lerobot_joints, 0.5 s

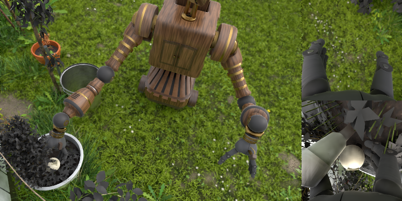R joints 47 19 39 22 -49 -161, 810 -462 217, 63 -5 -78, -61 59 -53, 66, tips 0 -43 145, 23 40 147, 0 40 147, -23 46 147. L joints 25 39 107 39 -96 100, 619 420 404, 52 0 -85, 0 -100 0, 126, tips 0 76 145, 23 -74 147, 0 -74 147, -23 -74 147. Torso joints 141. Camera 1094 22 1316, -61 -8 -79, -27 95 12
{"right_j1.pos": 46.8, "right_j2.pos": 19.4, "right_j3.pos": 38.9, "right_j4.pos": 21.7, "right_j5.pos": -49.3, "right_j6.pos": -160.8, "right_grip.pos": 52, "right_thumb_x.pos": 0.0, "right_thumb_y.pos": -43.3, "right_thumb_z.pos": 145.1, "right_index_x.pos": 23.0, "right_index_y.pos": 40.0, "right_index_z.pos": 146.8, "right_middle_x.pos": 0.0, "right_middle_y.pos": 40.1, "right_middle_z.pos": 147.1, "right_ring_x.pos": -23.0, "right_ring_y.pos": 45.6, "right_ring_z.pos": 146.9, "left_j1.pos": 24.7, "left_j2.pos": 39.3, "left_j3.pos": 106.9, "left_j4.pos": 39.2, "left_j5.pos": -96.4, "left_j6.pos": 100.4, "left_grip.pos": 100, "left_thumb_x.pos": 0.0, "left_thumb_y.pos": 75.7, "left_thumb_z.pos": 144.9, "left_index_x.pos": 23.0, "left_index_y.pos": -74.1, "left_index_z.pos": 146.5, "left_middle_x.pos": 0.0, "left_middle_y.pos": -74.1, "left_middle_z.pos": 146.5, "left_ring_x.pos": -23.0, "left_ring_y.pos": -74.1, "left_ring_z.pos": 146.5, "t1.pos": 140.7}

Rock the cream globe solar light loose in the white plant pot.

{"right_j1.pos": 47.2, "right_j2.pos": 18.9, "right_j3.pos": 37.7, "right_j4.pos": 22.7, "right_j5.pos": -48.1, "right_j6.pos": -161.0, "right_grip.pos": 55, "right_thumb_x.pos": 0.0, "right_thumb_y.pos": -44.4, "right_thumb_z.pos": 145.1, "right_index_x.pos": 23.0, "right_index_y.pos": 43.5, "right_index_z.pos": 146.8, "right_middle_x.pos": 0.0, "right_middle_y.pos": 42.7, "right_middle_z.pos": 147.0, "right_ring_x.pos": -23.0, "right_ring_y.pos": 46.0, "right_ring_z.pos": 146.9, "left_j1.pos": 24.7, "left_j2.pos": 39.3, "left_j3.pos": 106.9, "left_j4.pos": 39.2, "left_j5.pos": -96.4, "left_j6.pos": 100.4, "left_grip.pos": 100, "left_thumb_x.pos": 0.0, "left_thumb_y.pos": 75.8, "left_thumb_z.pos": 144.9, "left_index_x.pos": 23.0, "left_index_y.pos": -74.1, "left_index_z.pos": 146.5, "left_middle_x.pos": 0.0, "left_middle_y.pos": -74.1, "left_middle_z.pos": 146.5, "left_ring_x.pos": -23.0, "left_ring_y.pos": -74.1, "left_ring_z.pos": 146.5, "t1.pos": 140.6}
